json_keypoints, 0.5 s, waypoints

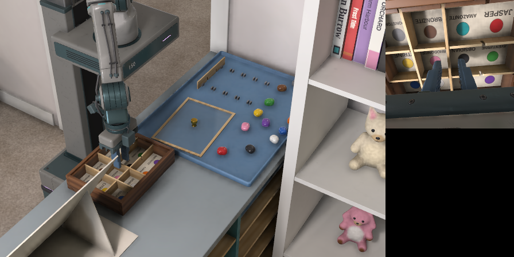R 423 -445 59, 1 0 -100, -1 100 0, 26. Base. Camera 1302 -1418 1291, -42 63 -65, 84 55 0
{"arm": {"points": [422.1, -445.0, 179.2, 423.4, -468.3, 59.2, 422.9, -422.3, 59.1]}, "base": [0.0, 0.0, 0.000]}

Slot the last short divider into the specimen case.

{"arm": {"points": [415.3, -349.4, 224.1, 422.3, -371.3, 104.0, 410.0, -326.9, 104.1]}}
